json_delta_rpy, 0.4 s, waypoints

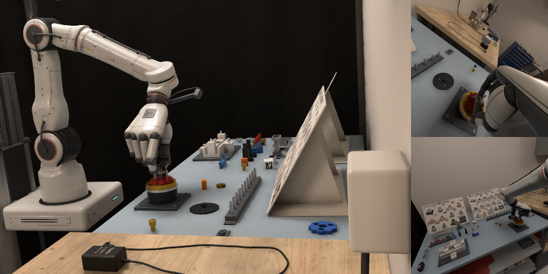R 469 -167 87, 0 -3 -100, -5 -100 3, 9, tips 25 45 154, 26 86 157, 9 64 89, -15 61 79, -31 59 72. Base. Camera 940 -1378 424, -26 95 -19, 96 25 -9

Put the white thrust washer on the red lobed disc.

{"arm": {"position": {"x": -0.9, "y": 0.4, "z": -2.1}, "rotation": {"roll": 0.0, "pitch": 0.1, "yaw": 0.0}, "grip": 0.00, "thumb": {"thumb_x": 0.7, "thumb_y": 9.0, "thumb_z": -2.8}, "index": {"index_x": 0.7, "index_y": -8.6, "index_z": -3.8}, "middle": {"middle_x": 0.0, "middle_y": -0.5, "middle_z": 0.7}, "ring": {"ring_x": -0.4, "ring_y": 0.5, "ring_z": -0.3}, "little": {"little_x": 0.9, "little_y": -0.6, "little_z": 0.8}}, "base": {"forward": -0.1, "left": -0.1, "turn_left": 0.0}}
